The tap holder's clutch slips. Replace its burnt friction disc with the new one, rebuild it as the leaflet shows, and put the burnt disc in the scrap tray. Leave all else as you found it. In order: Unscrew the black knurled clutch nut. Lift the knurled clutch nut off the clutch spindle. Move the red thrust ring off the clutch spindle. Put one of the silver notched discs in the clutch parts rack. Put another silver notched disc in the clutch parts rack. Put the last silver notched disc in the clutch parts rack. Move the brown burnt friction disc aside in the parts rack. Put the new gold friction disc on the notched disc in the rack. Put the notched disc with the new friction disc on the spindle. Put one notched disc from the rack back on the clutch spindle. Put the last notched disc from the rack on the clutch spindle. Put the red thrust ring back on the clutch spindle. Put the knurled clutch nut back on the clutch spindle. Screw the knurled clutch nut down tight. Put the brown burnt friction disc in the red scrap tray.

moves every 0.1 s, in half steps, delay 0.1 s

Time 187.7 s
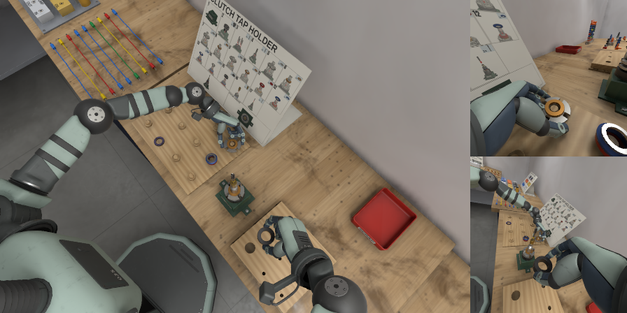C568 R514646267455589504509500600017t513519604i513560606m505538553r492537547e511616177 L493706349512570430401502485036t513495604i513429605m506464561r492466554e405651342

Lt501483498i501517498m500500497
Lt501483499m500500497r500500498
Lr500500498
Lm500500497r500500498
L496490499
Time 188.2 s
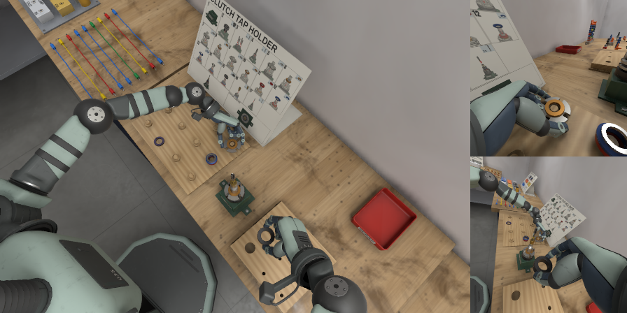C568 R514646267455589504509500600017t513519604i513560606m505538553r492537547e511616177 L493706349512570430401502485035t513494604i512429605m506464557r492466551e405651342

L496478501m500500497r500500498
L498458500
L498438499
L498418499m500499499r500499498
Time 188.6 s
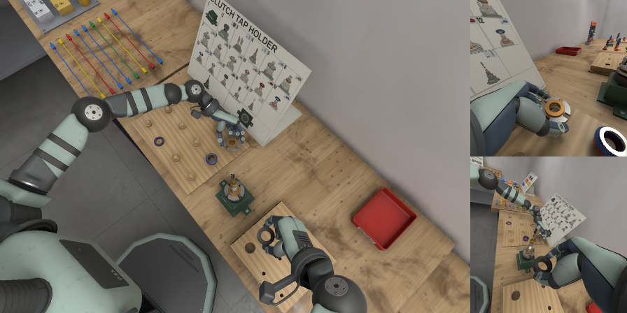C568 R514646267455589504509500600017t513519604i513560606m505538553r492537547e511617177 L493702349512570430401502485035t513494605i512429605m506464554r492466549e404648342

L496402499
L496392493
L497390480
L500396463r499499500
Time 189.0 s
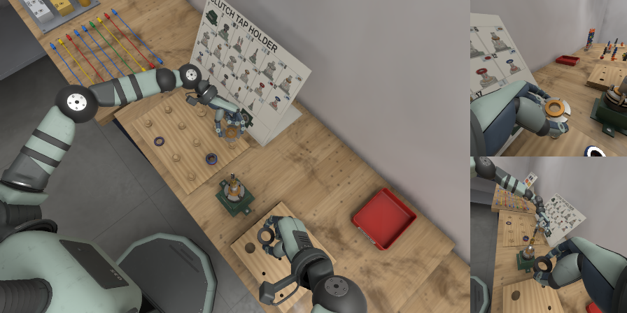C568 R514646267455589504509500600017t513519604i513560606m505538553r492537547e511617177 L493683349512570430401502485035t512494605i512429605m506463553r492465547e401636342

L500406447
L501414434
L501418426e482448486
L500420422
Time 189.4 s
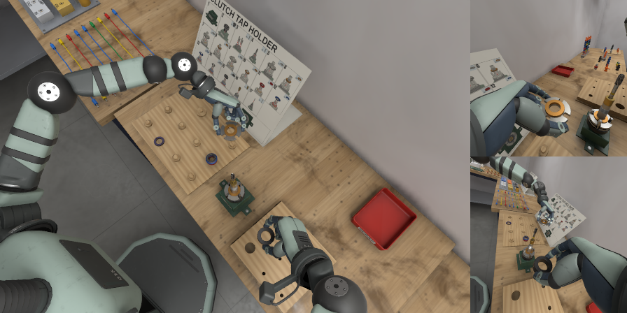C568 R514646267455589504509500600017t513519604i513560606m505538553r492537547e511617177 L494663338512570430401502486035t513494605i512430605m506463553r491464547e396622340

L500424420
L501436416
L503456407
L502482411
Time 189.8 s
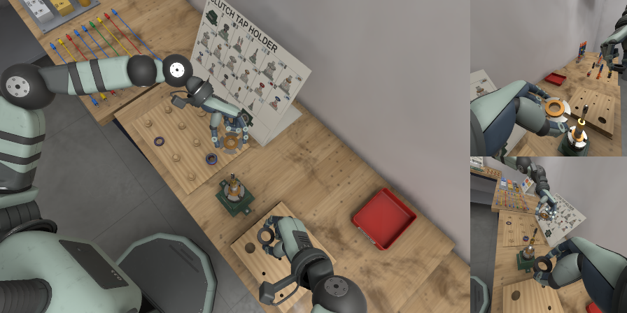C568 R514646267455589504509500600017t513519604i513560606m505538553r492537547e511616177 L495647321512570430401502486035t513494605i512430605m506463553r491464547e393611336

L500510430
L498534455
L497548480
L497560497
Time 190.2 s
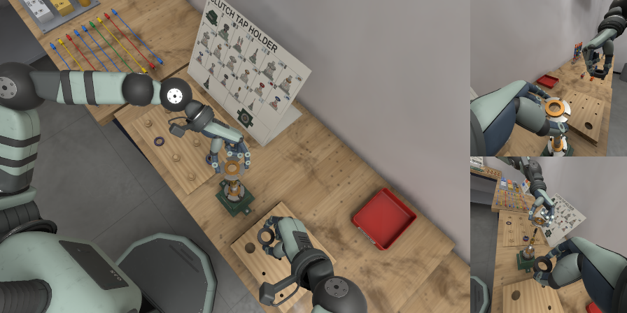C568 R514646267455589504509500600017t513519604i513560606m505538553r492537547e511616177 L495648306511570430401502486035t513494605i512430605m506463553r491464547e393608333

L496568501
L496562499
L496550499
L496532499
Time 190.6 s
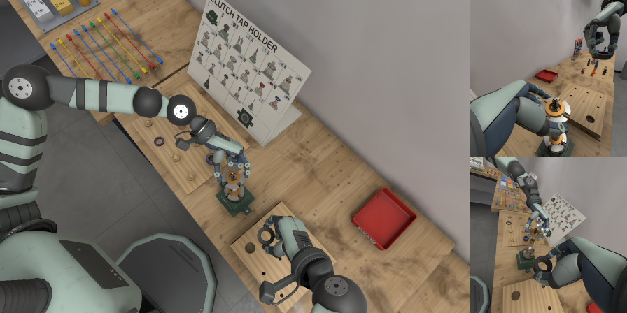C568 R514646267455589504509501600017t513519604i513560606m505538553r492537547e511616177 L495662305512570430401502486035t512494605i512430605m506463553r491464547e395613336

hold
hold
hold
hold
L498498500
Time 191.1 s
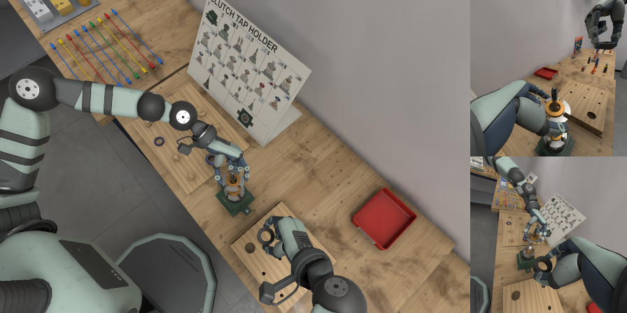C568 R514646267455589504509500600017t513519604i513560606m505538553r492537547e511616177 L495666305512570430401502486035t512494605i512430605m506463553r491464547e396614336

hold
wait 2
L498506499498502500500
L498514499498504500500
L498516499
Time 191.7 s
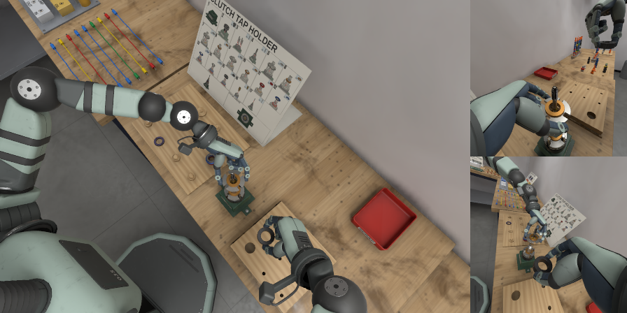C568 R513646267455589504509500600017t513519604i513560606m505538553r492537547e511616177 L496667305511570429401502487035t512494605i512430605m506463553r491464547e396615337

L498514499
L496514499
L496516499
L496522501
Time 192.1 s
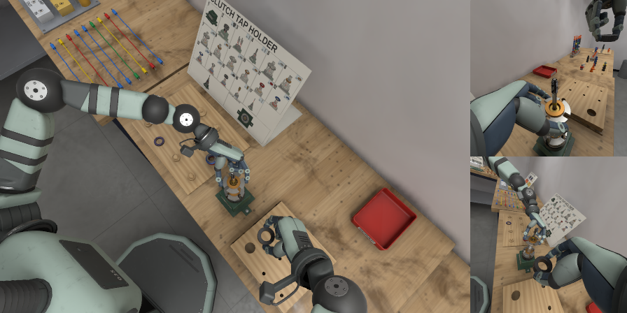C568 R514646267455589504509500600017t513519604i513560606m505538553r492537547e511616177 L496671305510570429401502488035t512494605i512430605m506463553r491464547e397617337

L498530500
L498528499
L496520499
L496514499
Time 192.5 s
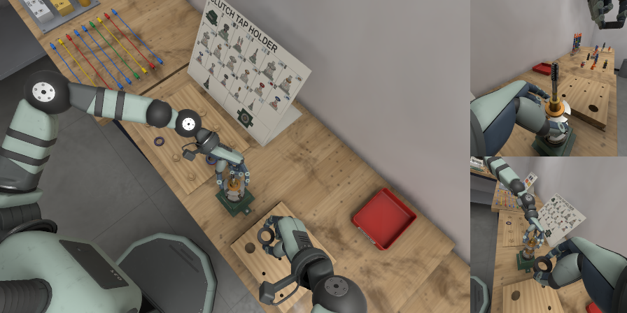C568 R514646267455589504509500600017t513519604i513560606m505538553r492537547e511616177 L496677305510570429401502488035t512494605i512430605m506463553r491464547e399620338

L496514501
L498522500
L498530500
L496530499
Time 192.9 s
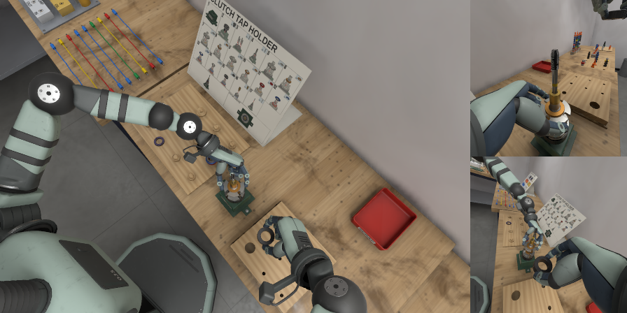C568 R513646267455589504509500600017t513519604i513560606m505538553r492537547e511616177 L496681305510570429401501487035t512494605i512430605m506463553r491464547e399622338

L496522499
L496518499
L498518500
L498512500
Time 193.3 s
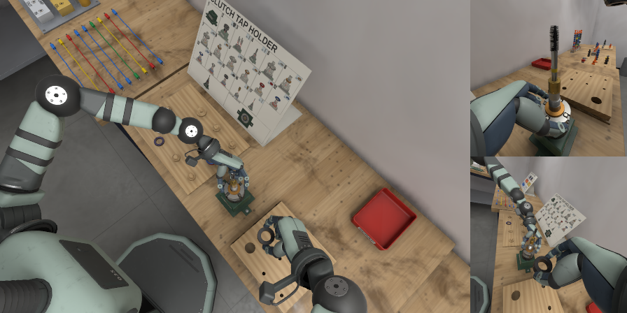C568 R514646267455589504509500600017t513519604i513560606m505538553r492537547e511616177 L495687305510570429401502487035t512494605i512430605m506463553r491464547e401625339

hold
L496500499t500483498
hold
Lt499487499i501512499
Lt500496500i500504500
Lt500501500i500499500
hold
Lt500501500
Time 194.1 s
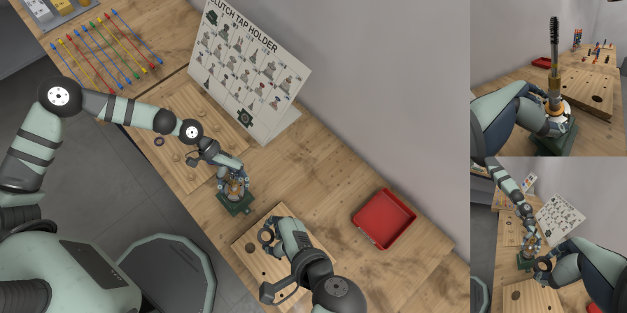C568 R514646267455589504509500600017t513519604i513560606m505538553r492537547e511616177 L495688305510570429401502487039t513496604i512427605m506463553r491464547e401626339

Lt500501500i500499500
Lt500503500i500498500
Lt500506500i500492500m500501503r500501502
Lt500506500i500492500m500500505r500501504
Lt500503500i500495500m500500505r501501504
Lt500501500m500500505r501501505
Lm500500504r500501504
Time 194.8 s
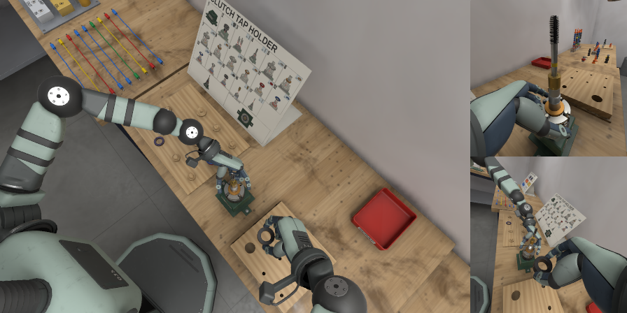C568 R514646267455589504509500600017t513519604i513560606m505538553r492537547e511616177 L495688305510570429401501487048t513502604i512419605m506463557r491465551e401626339

Lm500500503r500501503
Lr500500502
L497498503
L495496515
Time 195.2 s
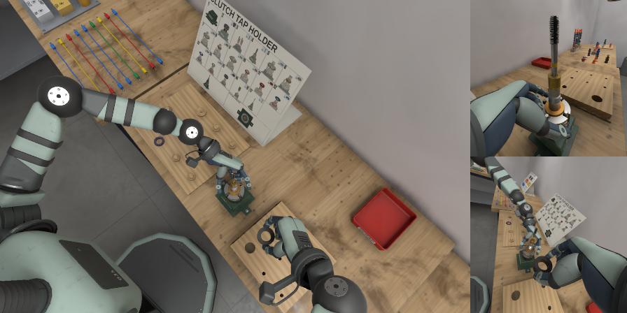C568 R514646267455589504509500600017t513519604i513560606m505538553r492537547e511616177 L495688305510570429401502487048t513502604i512419605m506463562r492466555e401626339

L494492534m500500501
L489490556
L482492572
L465500578
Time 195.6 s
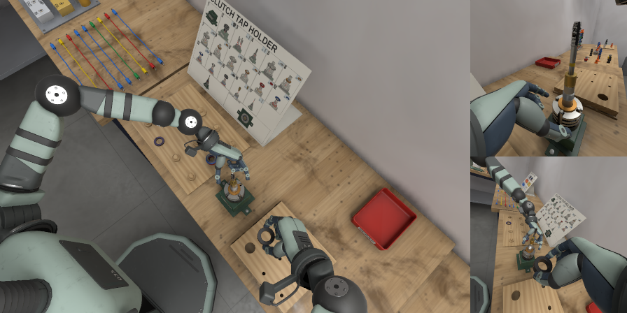C568 R514646267455589504509500600017t513519604i513560606m505538553r492537547e511616177 L494686314510570429401502487048t513502604i512419605m506463562r492466555e399626340

L448508578500498500500e458518522
L437514574
L434518569500498500500
L443524555502498500500
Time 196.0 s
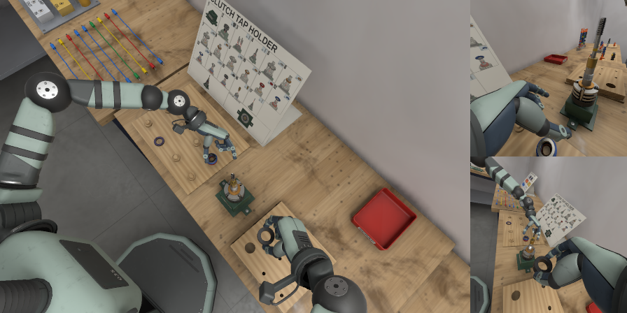C568 R513646267455589504509500600017t513519604i513560606m505538553r492537547e511617177 L484689330511570429401501486048t513502604i512419605m506463562r492466555e390629344

L454532542
L474534520
L491530506
L498518499
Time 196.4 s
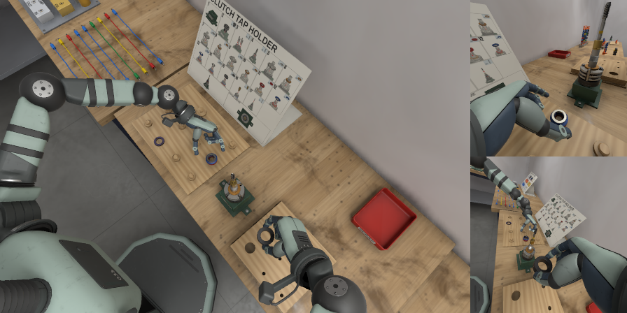C568 R513645267455589504509500600017t513519604i513560606m505538553r492537547e511617177 L476695338512570430401502485048t513502604i512419605m506463562r492466555e384632347

hold
hold
L498498499
hold
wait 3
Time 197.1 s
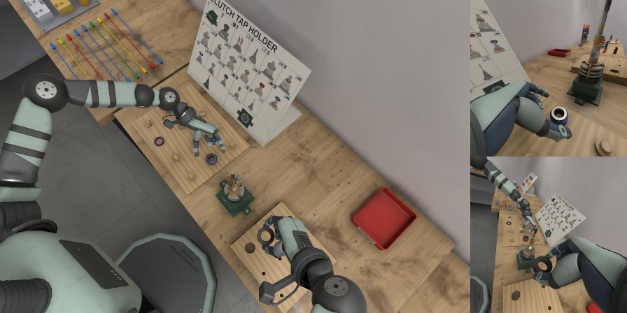C568 R514646267455589504509500600017t513519604i513560606m505538553r492537547e511616177 L476697338512570430401502485048t513502604i512419605m506463562r492466555e385633347

L500512490t500498500i500502500
L500524484t500494500i500505500
L499528486t500491500i500509500
L499526494t500495500i500505500
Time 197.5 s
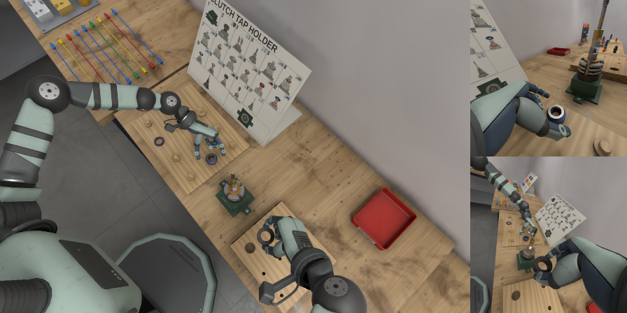C568 R513646267455589504509500600017t513519604i513560606m505538553r492537547e511616177 L476700336511570430401502485043t513499604i512423605m506463562r492466555e386634347

L498524499t500495500i500505500
L498522499t500500501i500501500
L498512499t500495500i500506500m500500499
Lt500500499i500501500m499500500
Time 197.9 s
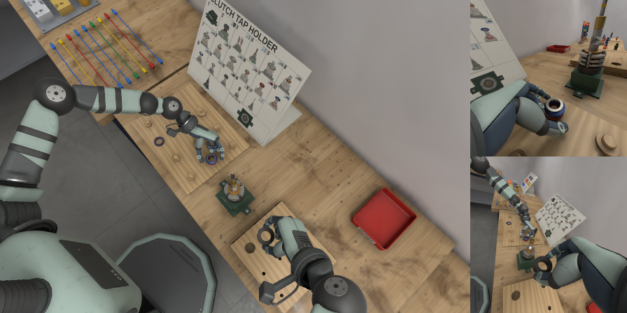C568 R513646267455589504509500600017t513519604i513560606m505538553r492537547e511616177 L477705335512570430401502485036t513494605i512428605m506463562r492466555e387637347

Lt500498500i500501500
Lt500498500i500504500
Lt500498500i500502500
Lt500495500i500505500
Lt500493500i500507500
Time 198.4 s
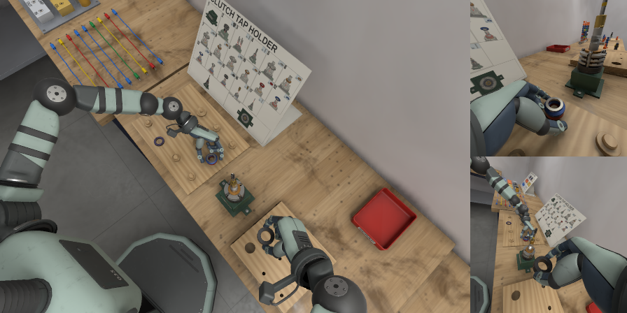C568 R513646267455589504509500600017t513519604i513560606m505538553r492537547e511616177 L477706335512570430401502485030t513491605i512433605m505463562r492466555e387637347

Lt500490500i500510500
Lt500490500i500505500
Lt500496500i500505500
Lt500498499i500505499
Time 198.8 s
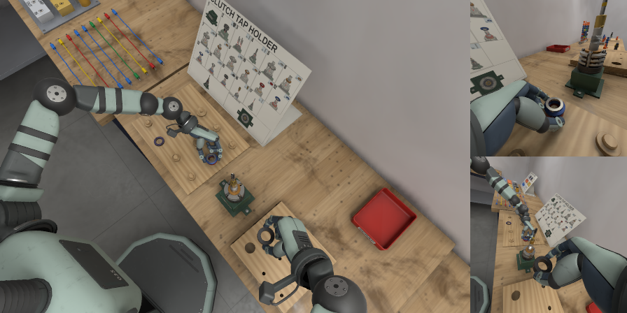C568 R514646267455589504509500600017t513519604i513560606m505538553r492537547e511616177 L477705335512570430401502485019t513483605i512439606m505463562r492466555e387637347

Lt501492498i502513497m501500498r500500498
Lt501484496i502519495m501500497
Lt502482496i503518495r500500497
Lt501481495i502518494m500500497
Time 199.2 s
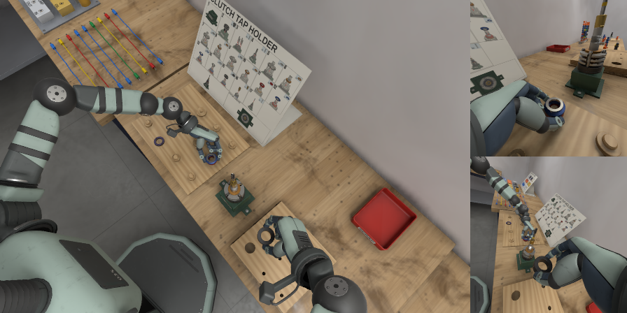C568 R514646267455589504509500600017t513519604i513560606m505538553r492537547e511616177 L477706335512570430401502485018t513483604i512442605m506463560r492466554e387637347

Li503518495m500500497r500500498
Lr500500498
Lt502481495m500500497r500500498
hold
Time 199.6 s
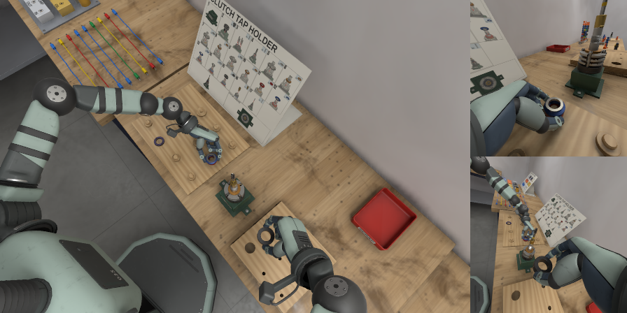C568 R513646267455589504509500600017t513519604i513560606m505538553r492537547e511616177 L477706335512570430401502485017t512482604i513441605m506463557r492466551e387637347

Li502519494m500500498r500500498
L498486500m500500498
L498470499
L498450499m500499498r500499498
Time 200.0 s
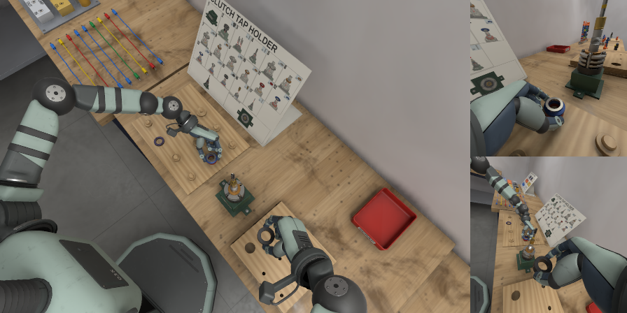C568 R514646267455589504509500600017t513519604i513560606m505538553r492537547e511617177 L477704335512570430401502485017t512482604i513441605m506463554r492466549e387637347

L498434500
L498416500500500500500
L500402498
L503396493r500499499
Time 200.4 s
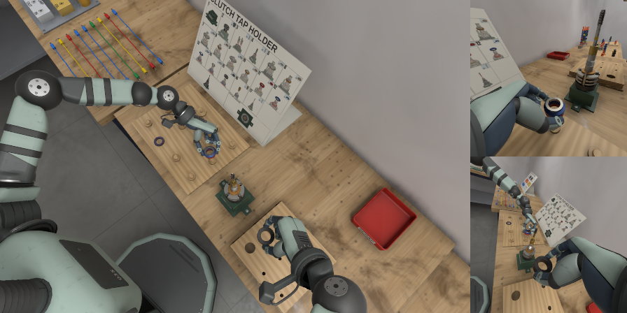C568 R513646267455589504509500600017t513519604i513560606m505538553r492537547e511617177 L477689335511570430401501485018t512482604i513441605m506462553r492465547e384629346

L507396484
L514402474
L520404464
L526408455
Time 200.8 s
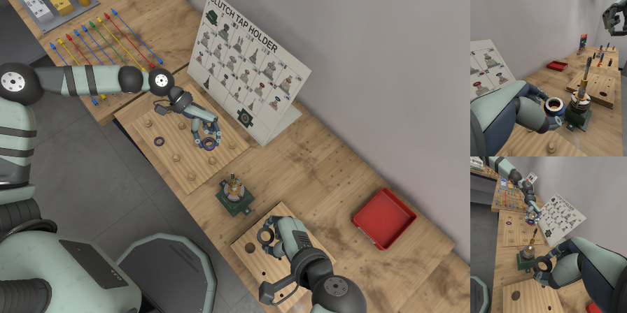C568 R513646267455589504509500600017t513519604i513560606m505538553r492537547e511617177 L479668331511570430401502486018t512482604i513441605m506462553r492464546e382618342

L529412448500500500500e513466478
L532418443e520470479
L535426440e527472475
L541448431e537476473
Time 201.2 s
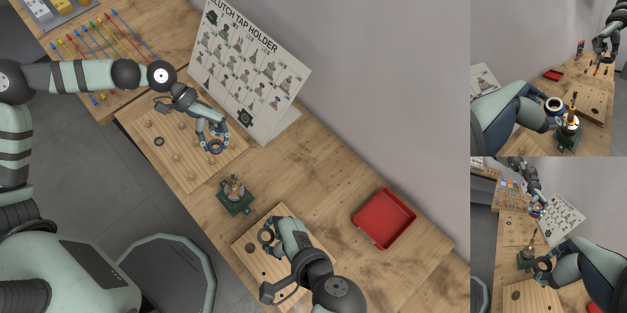C568 R514645267455589504509500600017t513519604i513560606m505538553r492537547e511616177 L486650320511570430401501486018t513482604i513441605m506462553r492464546e384610338

L542474426e542486476
L533504441e536498487
L521528460
L508546480
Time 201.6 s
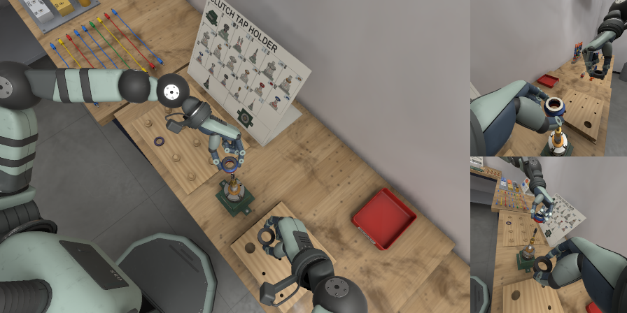C568 R514646267455589504509500600017t513519604i513560606m505538553r492537547e511616177 L495647307511570430401501486018t513482604i513441605m506462553r492464546e391607333

L499554494
L496560501
L496564499
L498556499
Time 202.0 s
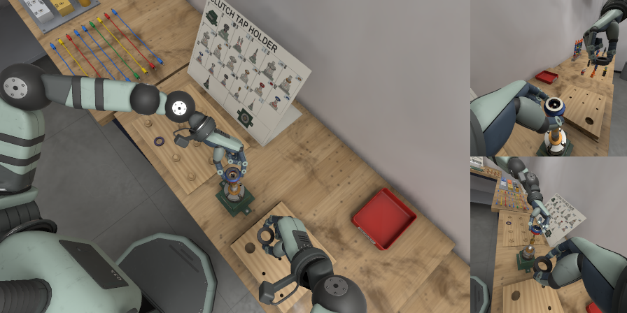C568 R513646267455589504509500600017t513519604i513560606m505538553r492537547e511616177 L495659305511570430401501486018t513482604i513441605m506462553r492464546e394610334

L498538499
L496518499
hold
hold
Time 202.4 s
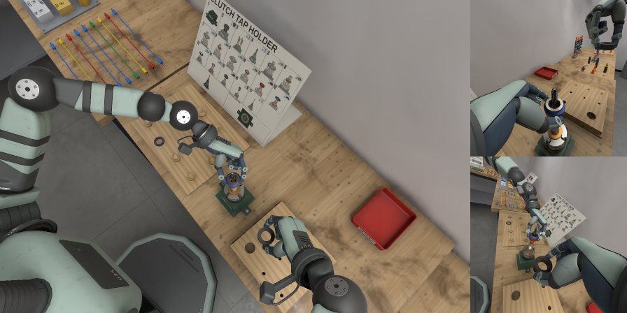C568 R514646267455589504509500600017t513519604i513560606m505538553r492537547e511616177 L495666305511570430401501486018t513482604i513441605m506462553r492464546e396614336

hold
L498498500
hold
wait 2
L496506499
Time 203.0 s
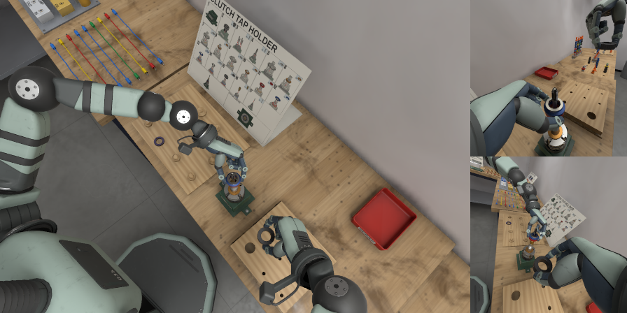C568 R514646267455589504509500600017t513519604i513560606m505538553r492537547e511616177 L496666305511570430401501485018t513482604i513441605m506462553r492464546e396614336

L498514499502500501500
L498516499
L498514499t503482495
L496514499
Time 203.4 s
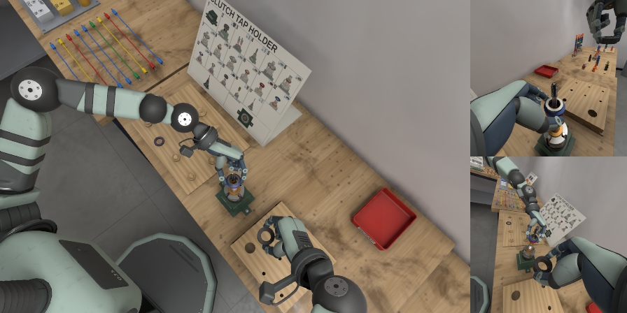C568 R514646267455589504509500600017t513519604i513560606m505538553r492537547e511616177 L496669305511571430401501485018t513482604i513441605m506462553r492464546e397614336

L496516499
L496524501
L496530501
L498528500
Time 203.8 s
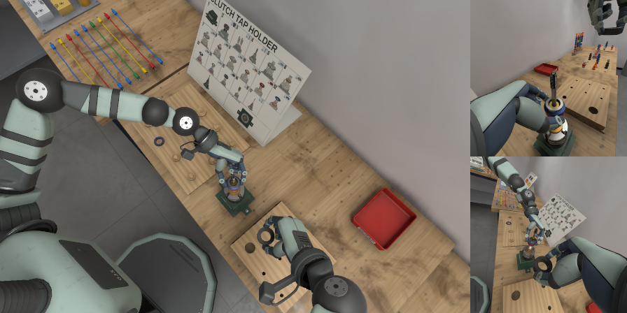C568 R514646267455589504509500600017t513519604i513560606m505538553r492537547e511616177 L495674305511571430401501486018t514482604i513441605m506462553r492464546e398616337

L498518499
L496514499
L496516499
L498522500
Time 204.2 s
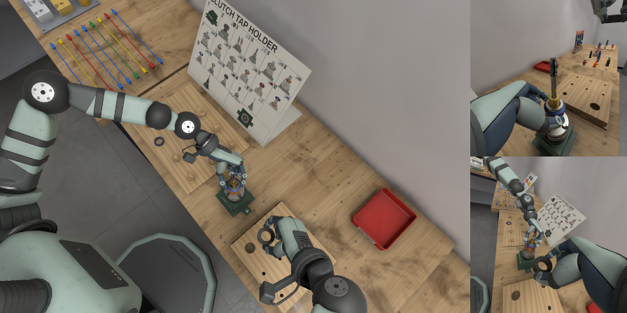C568 R514646267455589504509500600017t513519604i513560606m505538553r492537547e511616177 L495678305511571430401500485018t514482604i513441605m506462553r492464546e399619337

L498530500
L496528499
L496520499
hold
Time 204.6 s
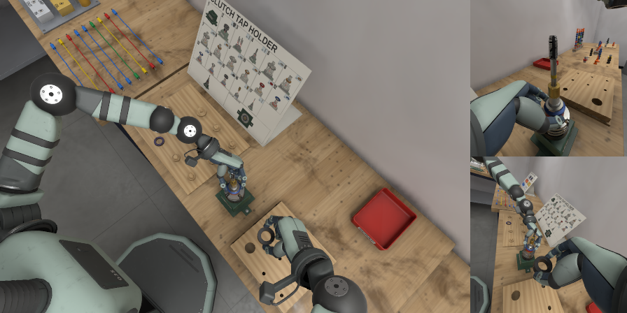C568 R514646267455589504509500600017t513519604i513560606m505538553r492537547e511616177 L495685305511571430401501485018t514482604i513441605m506462553r492464546e400622338

hold
hold
Lt500482496
Lt500486497i501514496
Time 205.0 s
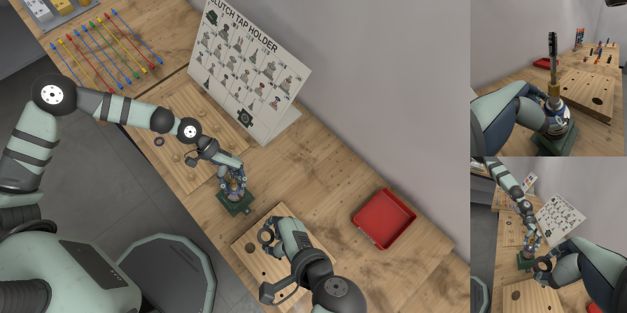C568 R514646267455589504509500600017t513519604i513560606m505538553r492537547e511616177 L495685305511571430401501485018t514482604i513442605m506462553r492464546e400622338

Lt500495499i500505499
Lt501500500i500499500
Lt501500500
Lt500501500i500499500
Rt502519495i502479493 Lt500501500i500499500
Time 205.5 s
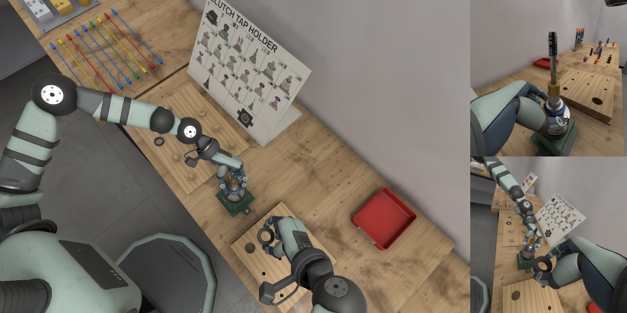C568 R514646267455589504509500600017t513519604i513560606m505538553r492537547e511616177 L495685305511571430401501485020t514484604i513440605m506462553r492464546e400622338

Lt500503500i500497500
Lt500506500i500492500m500501503r500501503
Lt499507500i500489500m500500505r500501504
Lt499505500i500489500m500500505r500500505
